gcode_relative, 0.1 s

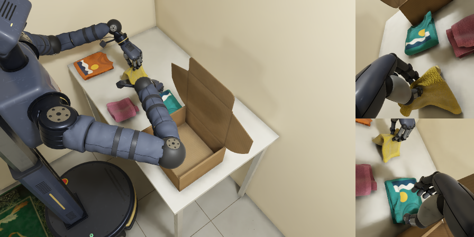R 453 -70 959, 0 0 -100, 70 71 0, 50, tips 15 14 125, 21 79 126, 4 79 126, -12 80 122, -27 82 109. L 521 215 884, 1 -1 -100, -29 96 -1, 7, tips 15 -32 124, 21 -55 125, 4 -54 126, -13 -48 122, -27 -50 110. Base. Camera 79 -804 1933, 34 48 -81, 81 -58 0

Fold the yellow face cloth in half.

T1 G91 G1 X0.0 Y0.0 Z0.0 A0.0 B0.0 C0.0 S50.5
T2 G91 G1 X5.1 Y-1.5 Z9.1 A-0.4 B0.0 C3.0 S0.0
